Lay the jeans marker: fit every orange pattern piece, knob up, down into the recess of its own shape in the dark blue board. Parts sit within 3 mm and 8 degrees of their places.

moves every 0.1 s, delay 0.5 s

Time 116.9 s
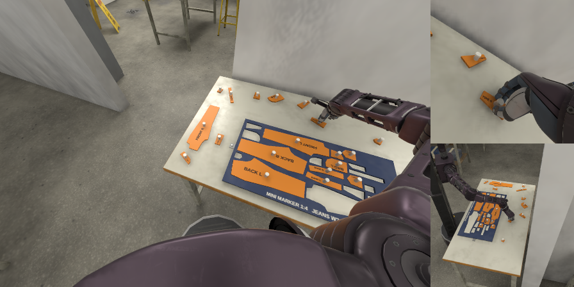C558 R617630365500600500568500573011t512526604i520548606m505550605r492533555l482532550e604555286

Rl500500498
Rt500505499i499497499m500498499r500500498l500500498
Rr500500498l500500498
Rl501499500
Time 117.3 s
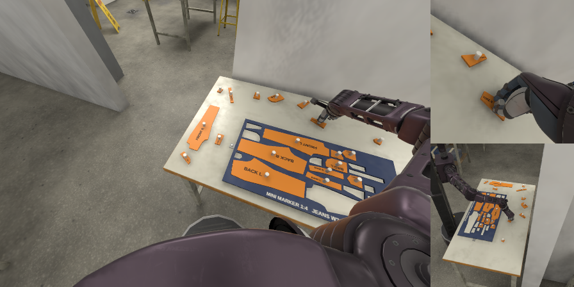C558 R616630365500600500568500573005t512527605i521543605m505546606r492533555l482532550e604555286

Ri499498499l501500500
hold
Rl501500500
hold
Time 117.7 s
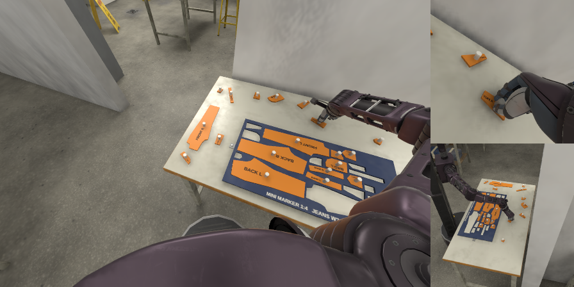C558 R616630365500600500568500573005t512528605i520545606m505547605r492533553l482533548e604555286

hold
hold
hold
hold
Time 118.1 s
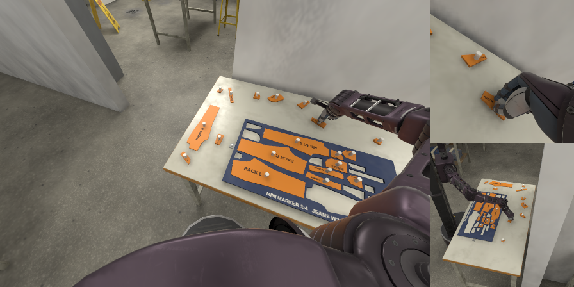C558 R616630365500600500568500573005t512528605i520545606m505547605r492533552l483533547e604555286

hold
R499491499
R499482496
R500472486500499499500
R500467473500498499500
R500469456500496500500
R501477444500495501500
R501487438500494501500
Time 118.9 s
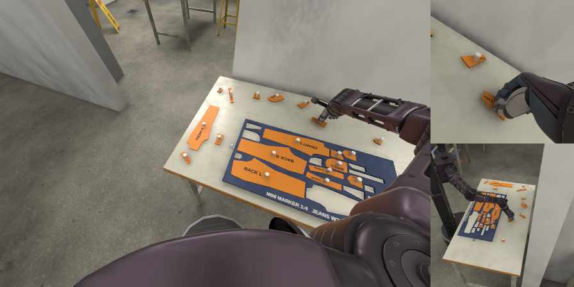C558 R616628364500600500568500573005t512528605i520545605m505547605r492533552l483532547e604555286

R500496437499494500500
R500500436499494500500
R500500438499494500500e498503435
R500501436499494500500
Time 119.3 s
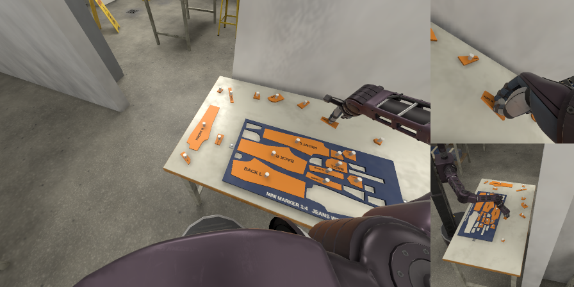C558 R617616351501600500565499576005t512528605i520545605m505547605r492533552l483532547e612552272

R500502438500494501500
R501507438500494501500
R500513441499494500500e478496445
R500521452499496500500e481499459
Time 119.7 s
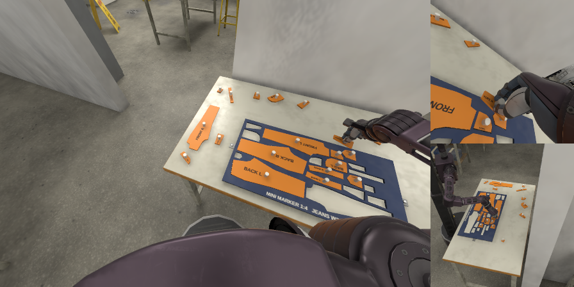C558 R618614325501600500558499581005t512528605i520545605m505547605r492533552l483532547e617552245

R499526465500497500500e486502475
R500522481499498500500e493505488
R499512494
R499505500
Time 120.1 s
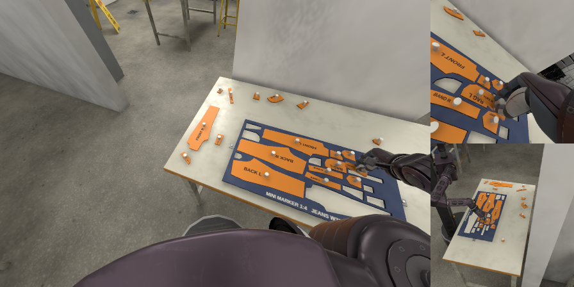C558 R619618297501600500550499586005t512528605i520545605m505547605r492533552l483532547e609552212

hold
R499500501
hold
hold
